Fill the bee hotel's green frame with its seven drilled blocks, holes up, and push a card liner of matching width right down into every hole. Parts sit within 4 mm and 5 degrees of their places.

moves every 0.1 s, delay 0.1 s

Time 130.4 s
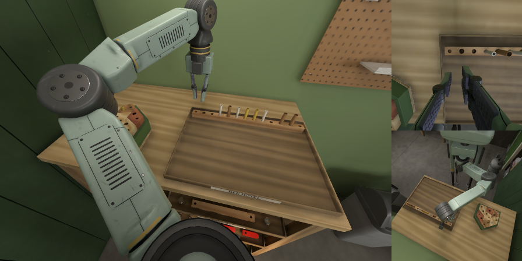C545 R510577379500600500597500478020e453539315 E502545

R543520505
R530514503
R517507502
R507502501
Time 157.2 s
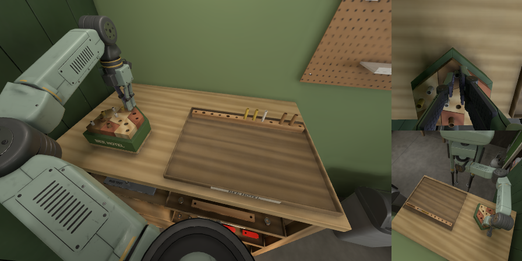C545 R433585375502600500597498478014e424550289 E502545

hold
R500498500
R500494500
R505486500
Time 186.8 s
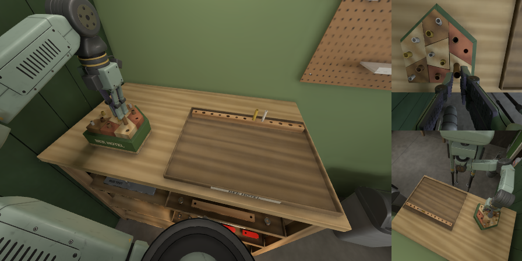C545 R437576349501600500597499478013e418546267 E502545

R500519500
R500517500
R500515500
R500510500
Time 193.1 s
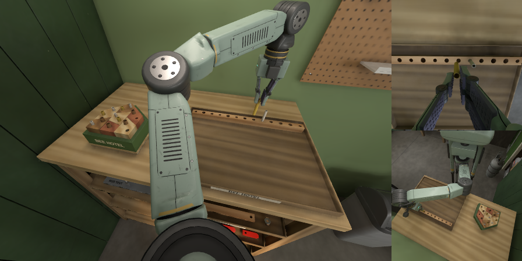C545 R559573371501600499597499478012e484537327 E502545

R450464487500500500500
R442475484
R439488484
R437496483
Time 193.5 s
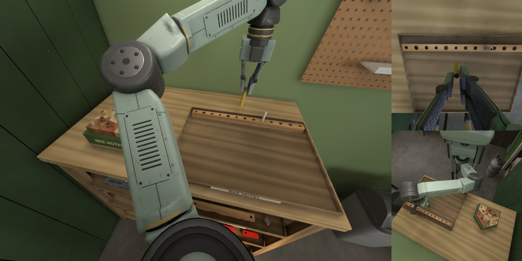C545 R537561365501600500597499478012e466532318 E502545

R437500483e449508475
R436501483
R438501484
R438501483
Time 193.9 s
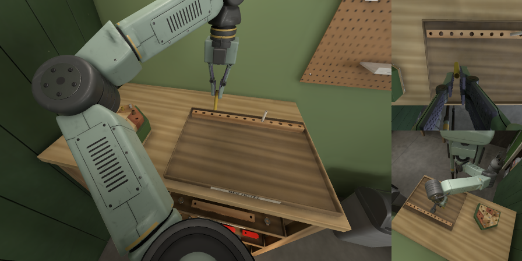C545 R511562359501600500597499478012e445536306 E502545

R438501483
R438502483
R436502483e468507458
R436501483e472503455
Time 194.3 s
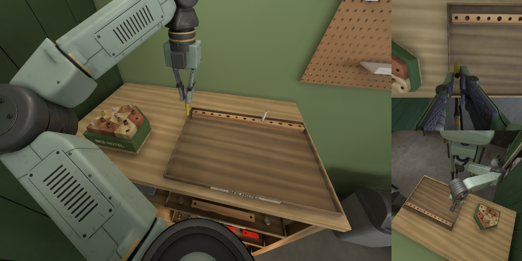C545 R486562352501600500597499478012e430540291 E502545

R437500483e477501455
R439501483e482498454
R438501483e485499456
R439500483e488501460
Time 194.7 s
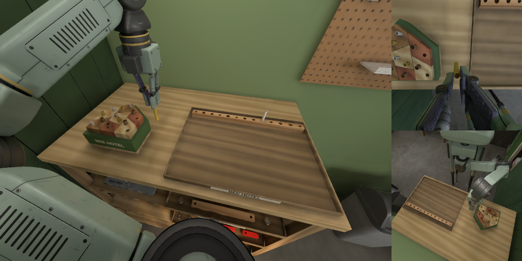C545 R460562345501600500597499478012e422540272 E502545

R448502486e492500467
R458505489e494502474
R472504493e496503485
R484503496e497504492
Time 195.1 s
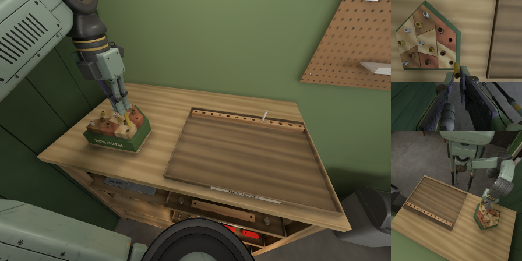C545 R442563340501600500597499477012e419541262 E502545

R493502498e499501497
hold
R500500500
hold
hold
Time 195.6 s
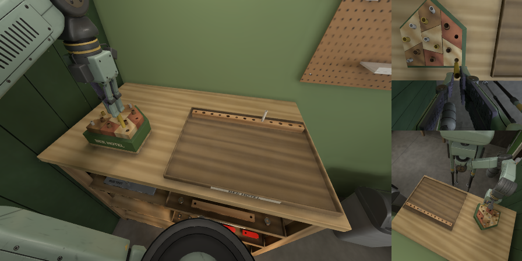C545 R440564339500600499597499478012e419541261 E502545

R501500502
R501501503500500499500
R501504504
R501507503
R501510502
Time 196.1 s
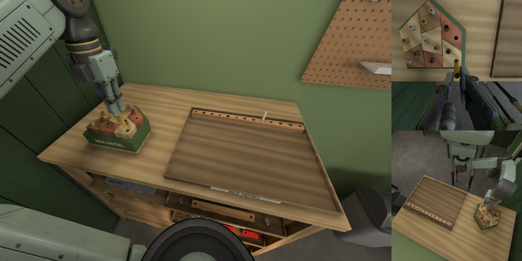C545 R441565341501600499597499478012e419542262 E502545

R500513501
R499517500
R500519500
R500521500e498502492
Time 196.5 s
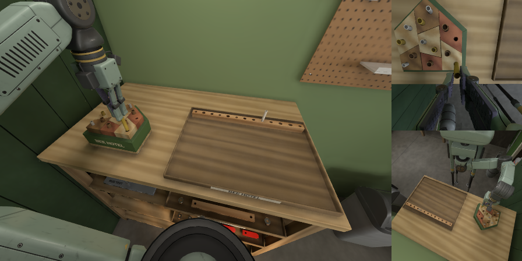C545 R441570341501600499597499478012e417545261 E502545

R501521500e500496489
R500520499e500498490
R500521500
R500518500
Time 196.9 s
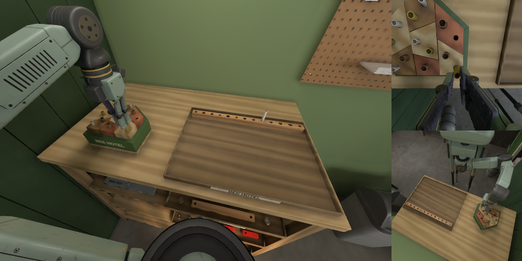C545 R441579341501600499597499478012e417545258 E502545

R501514500
R501509499
R501505500
R501502500
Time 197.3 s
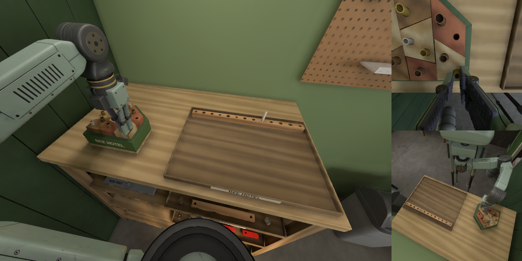C545 R441584341501600500597499478012e416547257 E502545

hold
hold
R501500500500500500504
hold
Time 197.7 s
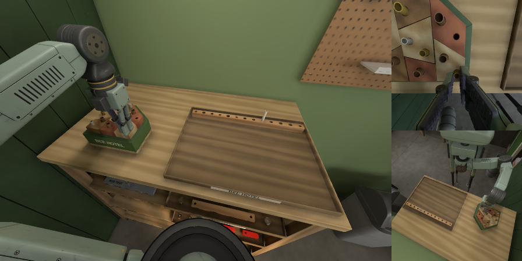C545 R441584341501600499597499478012e416547257 E502545

hold
hold
R499499500
R499496500
R501491500
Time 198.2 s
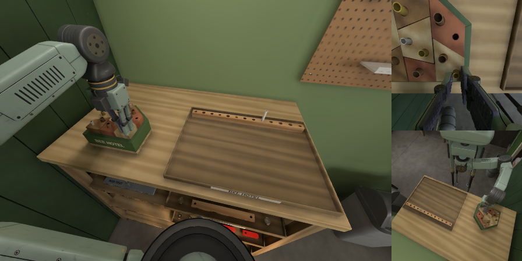C545 R441584341501600499597499478016e416547257 E502545

R507482502
R516476504
R532482507
R548491511500500500504
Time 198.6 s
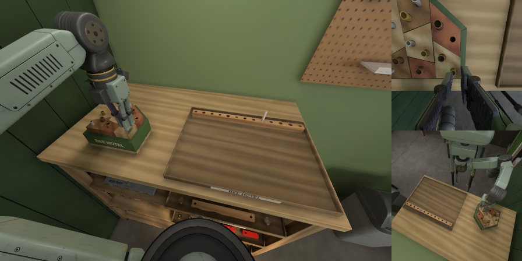C545 R445577342501600500598499478016e419542261 E502545

R560497514e509494533
R564499515e510500542
R565500515e514497543
R565500515
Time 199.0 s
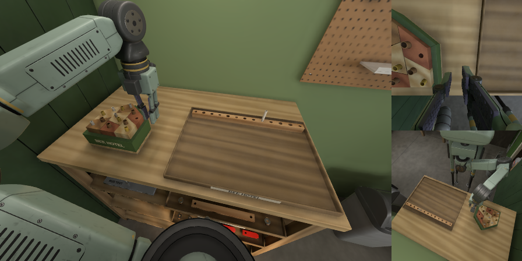C545 R469576347501600499597499478020e423540277 E502545

R566500514
R566500515e526499548
R566499515e529503550
R566500516
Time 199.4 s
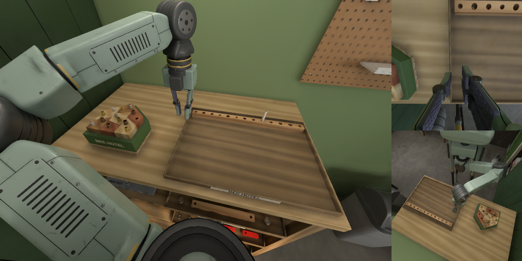C545 R496575353501600499597499478020e435537296 E502545

R565500515e539501546
R566499515e543505546
R565500515e546501540
R565500515e550495533
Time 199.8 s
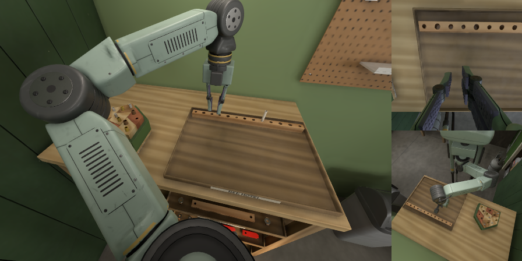C545 R523575359501600499598499478020e453537314 E502545

R566500515
R566503515
R564511515
R562518515501500500500
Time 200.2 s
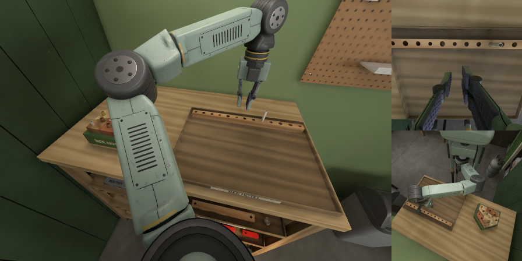C545 R550576365501600499598499478020e476536325 E502545

R551521513
R541520510
R525513507
R512505504
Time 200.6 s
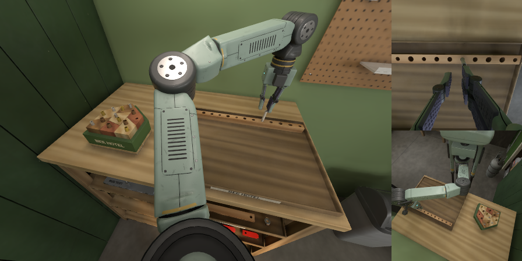C545 R570584369500600499597500478020e492540330 E502545

hold
hold
hold
hold
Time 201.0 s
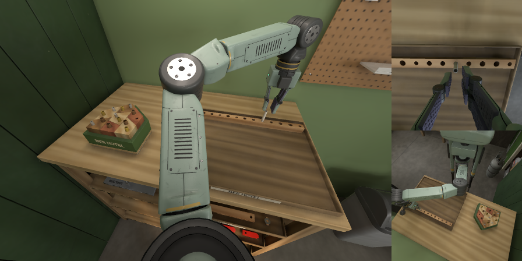C545 R572584370501600499598499478020e492540330 E502545

R499504501
R499509501
R499512501
R499512500
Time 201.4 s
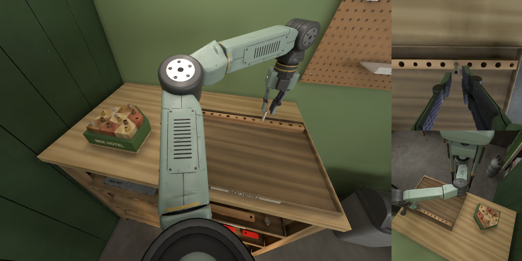C545 R572587370501600499597499478020e492541331 E502545

R499509500
R500505500500500500489
hold
hold
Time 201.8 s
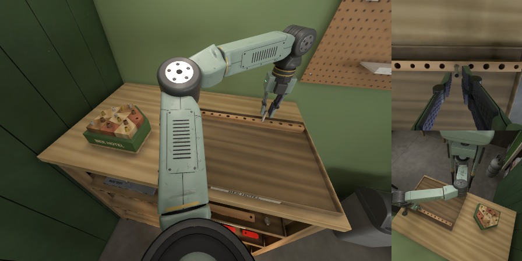C545 R572590370501600499598499478015e491542331 E502545

hold
hold
R500498500
R500494500500500500497
R500483500
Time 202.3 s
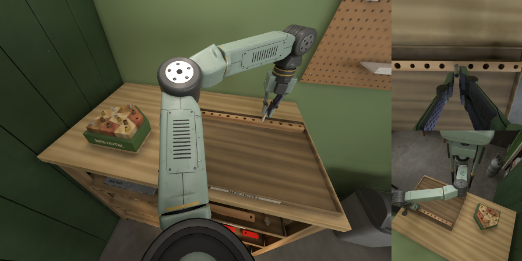C545 R572589370501600499598499478010e491542331 E502545

R498473500
R493462500
R485457499
R470455497
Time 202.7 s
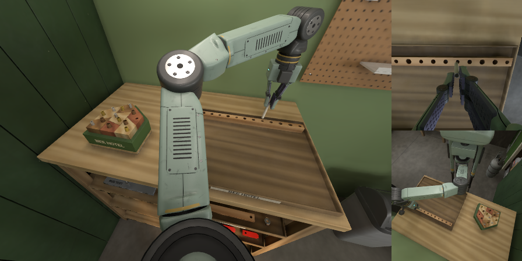C545 R569575370501600500597499478009e491536328 E502545

R455461495
R442470493
R438483493
R435493493
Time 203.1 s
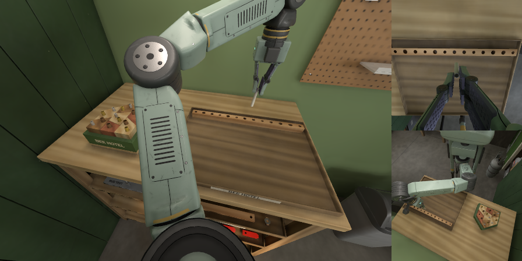C545 R548562368501600500598499478009e475530321 E502545

R434498492
R435501492
R434501492e453510477
R434501493
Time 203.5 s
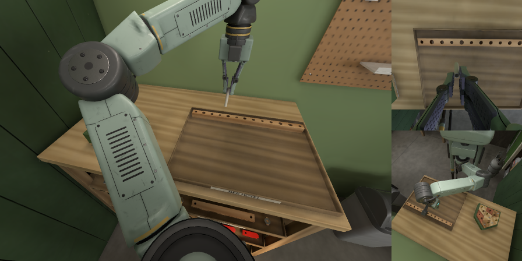C545 R521562365501600500598499478009e454532311 E502545

R436501493
R434502492
R436501492
R434501492
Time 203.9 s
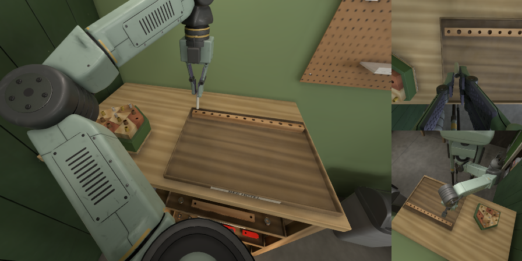C545 R494562362501600500598499478009e438537300 E502545

R435501493
R436501493
R436501493e481500466
R437501492e485497467
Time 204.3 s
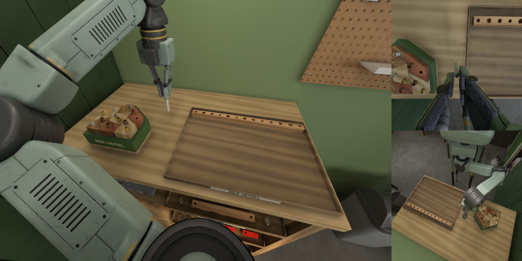C545 R468562359501600500597499478009e428540287 E502545

R440500492
R449503494
R461505496
R476505498
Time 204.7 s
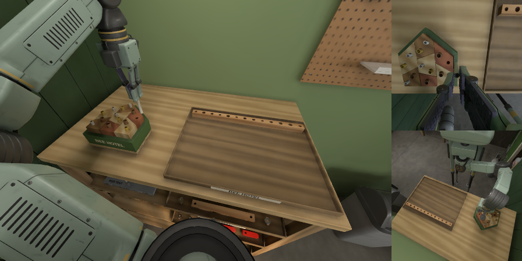C545 R447563356501600499598499478009e423541278 E502545

R489503499
R496501500
R499500500
hold
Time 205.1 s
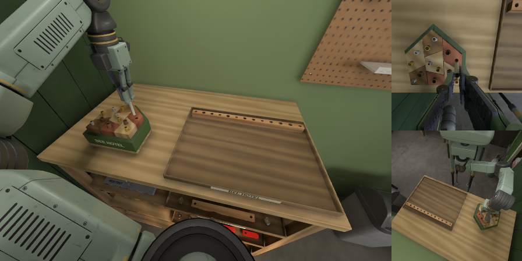C545 R444563356501600499598499478009e423542278 E502545

hold
hold
R501501502
R501501503
R501504503500500499500e500499500
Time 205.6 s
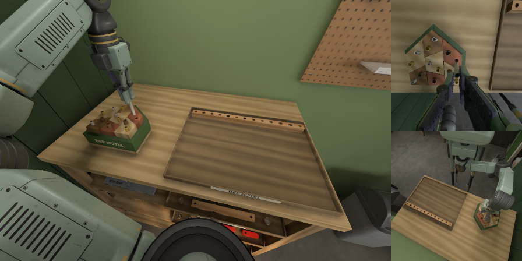C545 R444564356500600499598499478009e423542278 E502545

R501506502e500496496
R500510501e500494492
R500513500e499498494
R500517500e496505495
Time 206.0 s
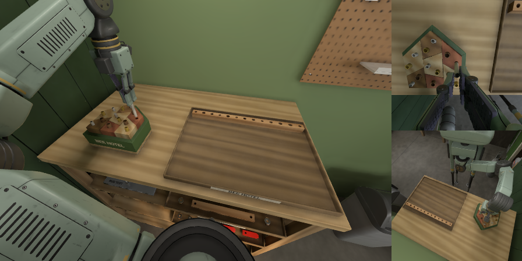C545 R444568357501600499598499478009e423541276 E502545

R500520500
R500521500
R500520500
R500520500
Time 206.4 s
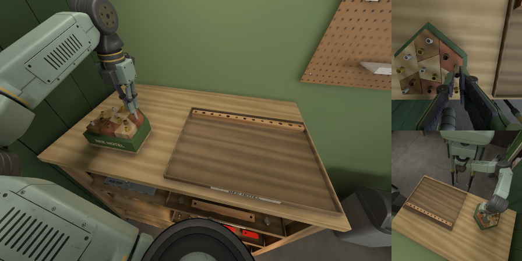C545 R444576357501600499597499478009e421545275 E502545

R500521500
R501518500
R501514499
R500509500
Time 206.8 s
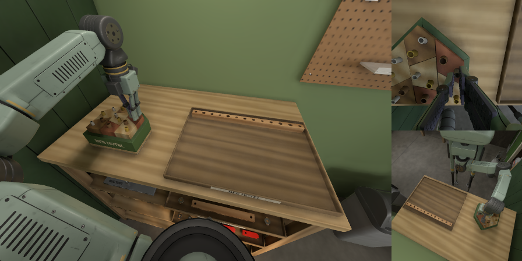C545 R444583357501600499598499478009e419548274 E502545

R500505500
R500502500
hold
hold
R500502500500500500505
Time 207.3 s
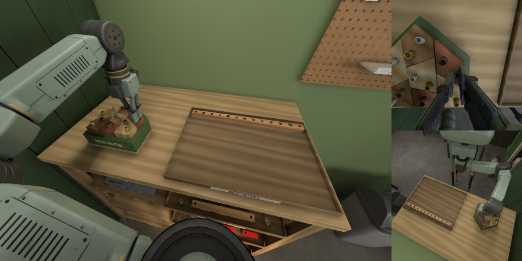C545 R444584357501600500598499478009e419549274 E502545

hold
hold
hold
R500498500
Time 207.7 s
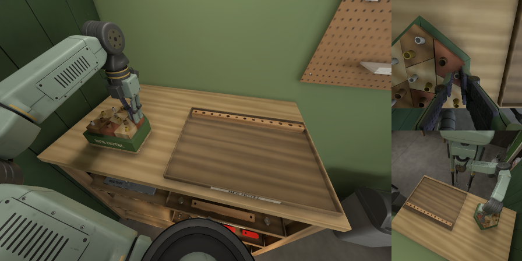C545 R444585357501600500598499478015e419549274 E502545

R500496500
R498489501
R495480502
R487470505
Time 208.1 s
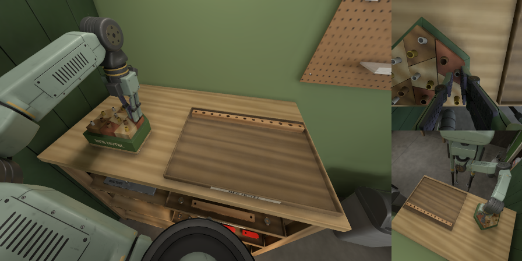C545 R443581357501600500598499478015e419547274 E502545

R477463508
R470463511500500500540
R469471511500500501540
R475482509500500501540
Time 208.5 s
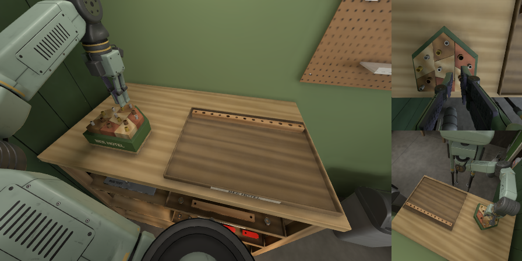C545 R433567361502600500597498478018e424541279 E502545

R484492506500500501540
R493498503500500501540
R497500501500500501540
R499500500500500500540
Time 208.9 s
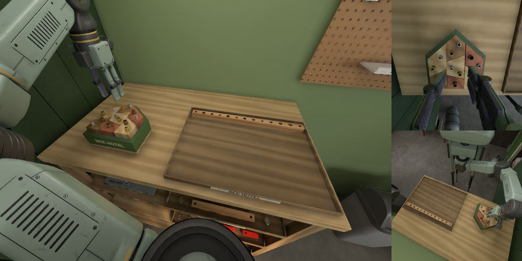C545 R428564363501600499598499478052e425540281 E502545

R500500500500500500540
R500501500500500500540
R500500500500500500540
R500500500500500500540
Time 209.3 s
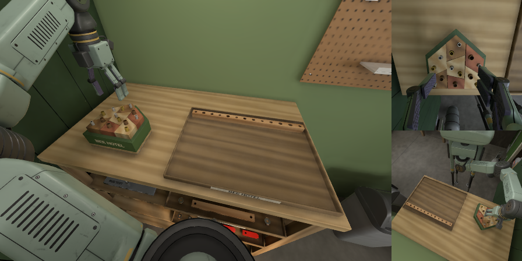C545 R428564363501600499598499478087e425540281 E502545

R500500500500500500533
hold
hold
hold
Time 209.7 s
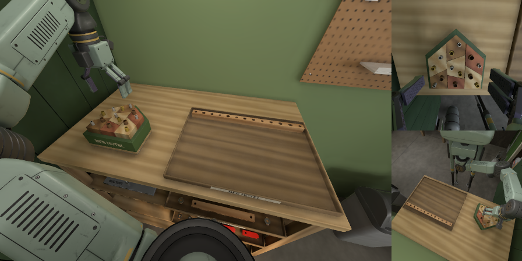C545 R428564363501600499598499478120e425540281 E502545

hold
hold
hold
hold
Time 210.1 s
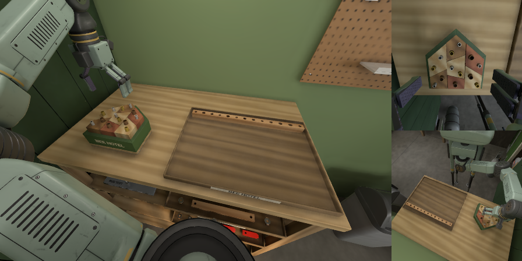C545 R428564363501600499598499478120e425540281 E502545

hold
hold
hold
hold
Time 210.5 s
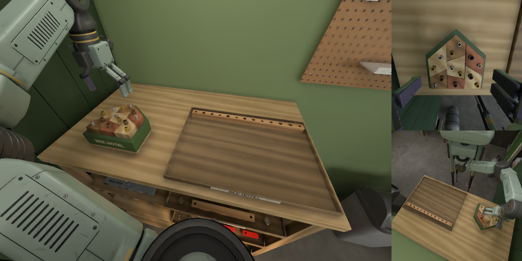C545 R428564363501600499598499478120e425540281 E502545

done
